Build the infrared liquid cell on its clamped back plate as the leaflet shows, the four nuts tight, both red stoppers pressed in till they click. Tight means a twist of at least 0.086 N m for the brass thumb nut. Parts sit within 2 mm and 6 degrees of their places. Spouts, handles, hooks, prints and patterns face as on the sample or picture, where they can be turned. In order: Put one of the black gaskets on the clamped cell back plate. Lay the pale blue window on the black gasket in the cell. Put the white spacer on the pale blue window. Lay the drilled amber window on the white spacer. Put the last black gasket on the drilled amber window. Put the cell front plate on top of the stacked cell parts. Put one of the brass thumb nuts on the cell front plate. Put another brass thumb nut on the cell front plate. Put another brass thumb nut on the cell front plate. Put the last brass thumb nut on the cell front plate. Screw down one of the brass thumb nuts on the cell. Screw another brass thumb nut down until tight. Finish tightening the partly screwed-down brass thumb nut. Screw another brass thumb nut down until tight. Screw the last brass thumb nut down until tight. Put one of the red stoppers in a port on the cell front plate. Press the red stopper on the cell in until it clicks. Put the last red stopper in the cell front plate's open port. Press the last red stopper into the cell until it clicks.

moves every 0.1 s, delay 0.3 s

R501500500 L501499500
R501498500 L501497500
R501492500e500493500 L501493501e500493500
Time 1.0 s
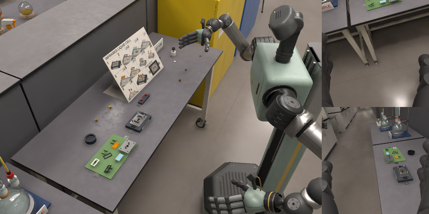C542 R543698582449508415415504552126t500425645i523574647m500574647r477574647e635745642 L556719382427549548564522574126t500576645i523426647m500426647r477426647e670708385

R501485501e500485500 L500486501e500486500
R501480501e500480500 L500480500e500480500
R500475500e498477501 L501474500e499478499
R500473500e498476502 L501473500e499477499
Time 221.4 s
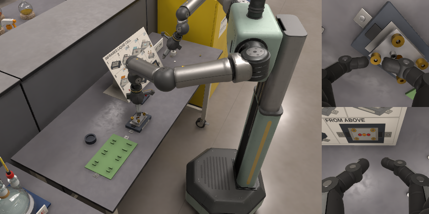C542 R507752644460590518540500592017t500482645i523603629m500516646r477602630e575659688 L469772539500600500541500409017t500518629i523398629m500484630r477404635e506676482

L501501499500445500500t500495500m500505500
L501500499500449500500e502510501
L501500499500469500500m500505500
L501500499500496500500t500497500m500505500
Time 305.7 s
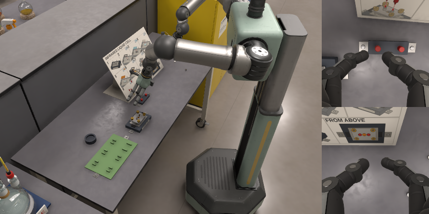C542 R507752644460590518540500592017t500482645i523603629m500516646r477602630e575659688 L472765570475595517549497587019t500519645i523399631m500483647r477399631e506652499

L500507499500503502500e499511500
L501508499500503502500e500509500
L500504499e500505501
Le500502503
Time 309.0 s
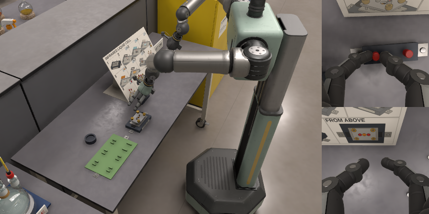C542 R507752644460590518540500592017t500482645i523603629m500516646r477602630e575658688 L472778572472594520557500582008t500515645i523412640m500489646r477411640e506666498

L501494499i500502501m500507498r500502501
L501492499t500497499i500497499m500505498r500498498
L501492499i500495497r500497498
L501493499i500494497m500505498r500496497
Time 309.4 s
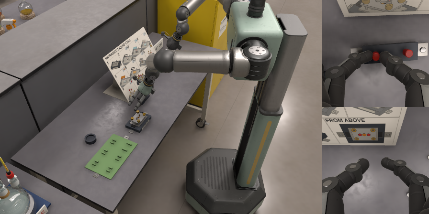C542 R507752644460590518540500592017t500482645i523603629m500516646r477602630e575658688 L472777572472594520557500582008t500515645i523418643m500489646r477415642e506665498

Li500495497r500497498
hold
hold
L501492499500499500500
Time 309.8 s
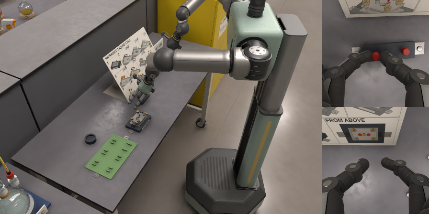C542 R507752644460590518540500592017t500482645i523603629m500516646r477602630e575658688 L473775572472594520557500582008t500515645i523414641m500489647r477413640e506664498

L500484497500498500500
L500476491500496500500
L500471484500495499500
L498474470500494499500
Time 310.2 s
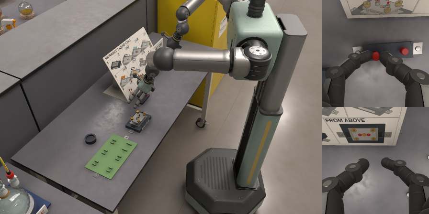C542 R507752644460590518540500592017t500482645i523603629m500516646r477602630e575658688 L472772571471594519556500583008t500515645i523410639m500489647r477411639e506663497

L497481458500492500500
L496490451500491500500
L496496449500491500500
L496499449500492500500
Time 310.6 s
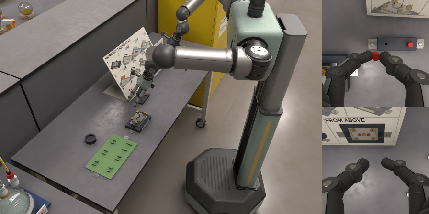C542 R507752644460590518540500592017t500482645i523603629m500516646r477602630e575658688 L472762562470594517549500587008t500515645i523410639m500489647r477411639e505655490

L497501451500492500500
L497503457500493500500
L497505463500494500500
L499508475
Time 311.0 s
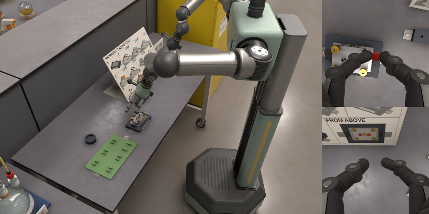C542 R507752644460590518540500592017t500482645i523603629m500516646r477602630e575658688 L470760540468594513538500593008t500515645i523410639m500489647r477411639e507652472

L500510486499498500500
L501506494
hold
hold
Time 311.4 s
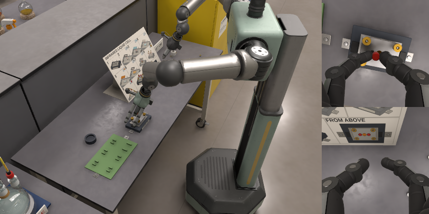C542 R507752644460590518540500592017t500482645i523603629m500516646r477602630e575658688 L469763527468594511531499595008t500515645i523410639m500489647r477411639e509653460

hold
L501500499501500500500
L501501499501500498500e500499501
L501503499502500497500e500501500
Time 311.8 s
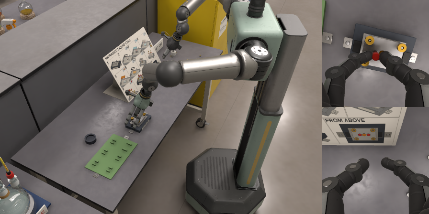C542 R507752644460590518540500592017t500482645i523603629m500516646r477602630e575658688 L469764526467594510530500595008t500515645i523410639m500489647r477411639e509654460

L500503500502500496500
L501503499502500496500
L501503499
L501503498
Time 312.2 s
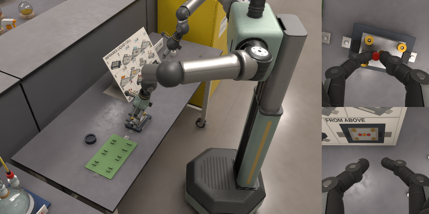C542 R507752644460590518540500592017t500482645i523603629m500516646r477602630e575658688 L469765526470595512530497595008t500515645i523410639m500489647r477411639e509654460

L501499499
hold
hold
hold
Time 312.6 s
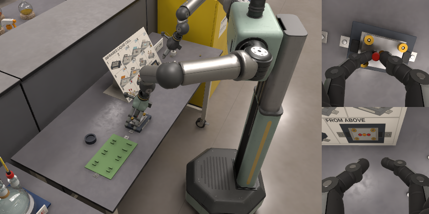C542 R507752644460590518540500592017t500482645i523603629m500516646r477602630e575658688 L469767526473595513530495595008t500515645i523410639m500489647r477411639e510655459

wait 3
L501498499
L501497499
hold
hold
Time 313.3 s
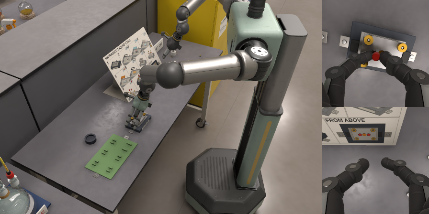C542 R507752644460590518540500592017t500482645i523603629m500516646r477602630e575658688 L469766526473595513530495595008t500515645i523410639m500489647r477411639e510655459

hold
L501499499499500501500
L501499499497500503500
L501499499496500504500
L502500500496500505500
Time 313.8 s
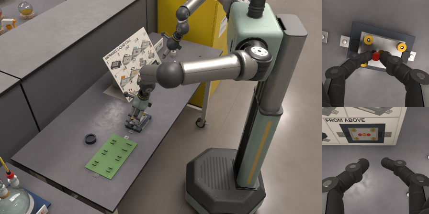C542 R507752644460590518540500592017t500482645i523603629m500516646r477602630e575658688 L469766526473595513530495595008t500515645i523410639m500489647r477411639e510654459

L502500500495500505500
L502500499495500505500
L501500499497500503500
L501502499
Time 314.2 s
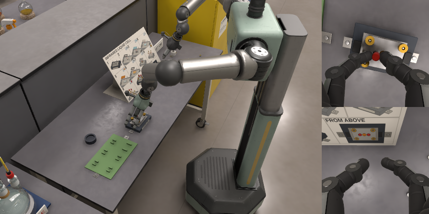C542 R507752644460590518540500592017t500482645i523603629m500516646r477602630e575658688 L469766526468594508530502595008t500515645i523410639m500489647r477411639e509654462

L501504499
L501504499
L501503499
L501502499
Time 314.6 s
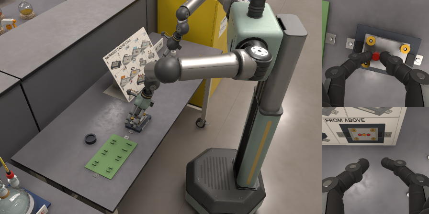C542 R507752644460590518540500592017t500482645i523603629m500516646r477602630e575658688 L469767526464593504530508595008t500515645i523410639m500489647r477411639e508654466

L501502499
hold
hold
L501499499
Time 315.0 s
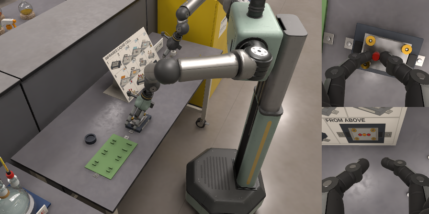C542 R507752644460590518540500592017t500482645i523603629m500516646r477602630e575658688 L469768526464593504530508595008t500515645i523410639m500489647r477411639e508655466

hold
Lt500498499m500502499
Lt500499500m500501500
Lt500501500m500499500
hold
Lt500502500m500499500
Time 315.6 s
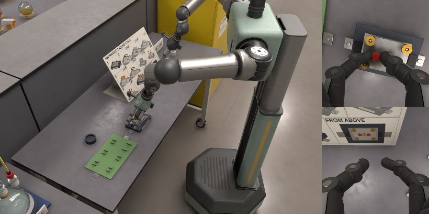C542 R507752644460590518540500592017t500482645i523603629m500516646r477602630e575658688 L469768526464593504530508595009t500515645i523410639m500488647r477411639e508655466

Lt500502500m500499500
Lt500504500m500496500
Lt500503500i500497498m500496500r500497498
Lt500502500i500492495m500496500r500492495
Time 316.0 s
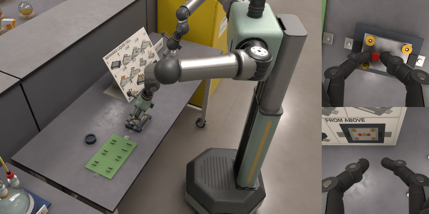C542 R507752644460590518540500592017t500482645i523603629m500516646r477602630e575658688 L469768526464593504530508595011t500516645i523410639m500487647r477411639e508655466

Li500490493r500490493
Li500491493r500491493
hold
L501498499i500497497r500496496
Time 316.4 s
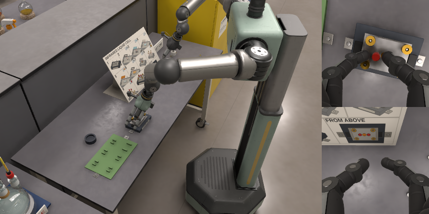C542 R507752644460590518540500592017t500482645i523603629m500516646r477602630e575658688 L469768526464593504530508595018t500519645i523407637m500484647r477407637e508655466

Li500497497
L501496499
L501493499
L500491500499500496500
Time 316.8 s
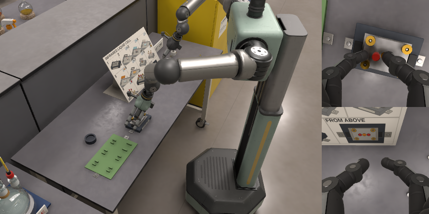C542 R507752644460590518540500592017t500482645i523603629m500516646r477602630e575658688 L469768526464593504530508595019t500519645i523400632m500483647r477401633e508655466

L500493500499500489500
L499495500499500485500
L499496499498500484500
L499495499498500484500
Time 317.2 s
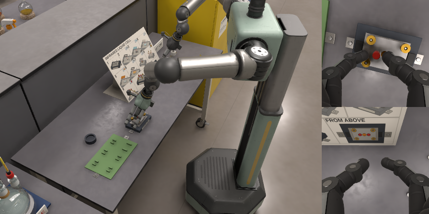C542 R507752644460590518540500592017t500482645i523603629m500516646r477602630e575658688 L469765526468595503530507595019t500519645i523400632m500483647r477402633e508653467

L499495500499501485500
L499496501499500489500
L500498501500500495500
L501499499
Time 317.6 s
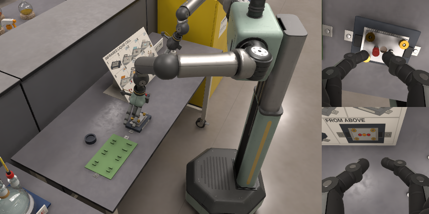C542 R507752644460590518540500592017t500482645i523603629m500516646r477602630e575658688 L469764526492600501531502595019t500519645i523400632m500483647r477402633e506653472

L502499498500500500500
hold
L501500499t500496500i500497497m500504500
Lt500495500m500506500
